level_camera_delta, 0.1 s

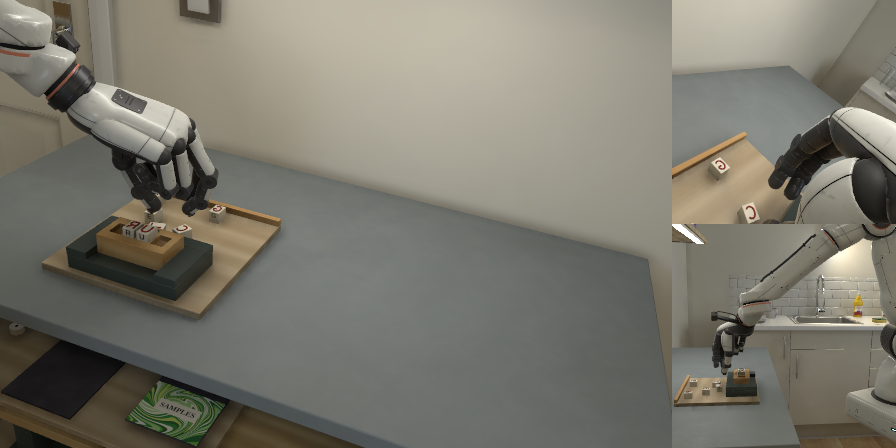R -191 448 806, 16 98 13, 99 -16 -1, 32, tips 21 40 177, 34 93 178, 9 93 177, -14 57 94, -31 56 85. Camera 539, 5 50 87, 99 -10 0

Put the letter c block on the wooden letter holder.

R505504505495482502501t500499500i500501500m500500500r500500500l500500500
